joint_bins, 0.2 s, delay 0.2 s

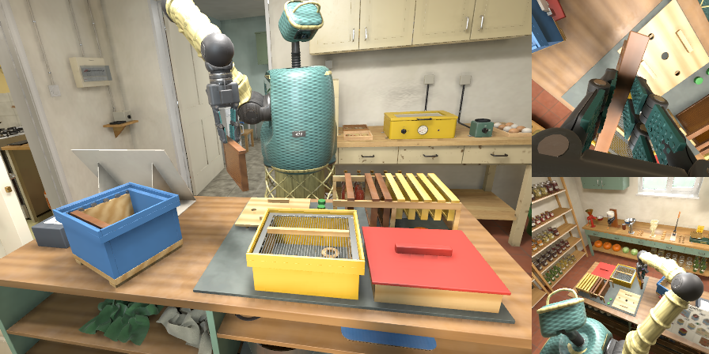R joints 155 26 25 108 -37 -63 8, 679 -214 329, -1 1 -100, -42 91 1, 19. Torso joints 609. Base. Camera 1518 -21 497, -94 -10 -34, -8 99 -7

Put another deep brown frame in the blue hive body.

125 139 125 116 120 118 101 22 127 128 128 128
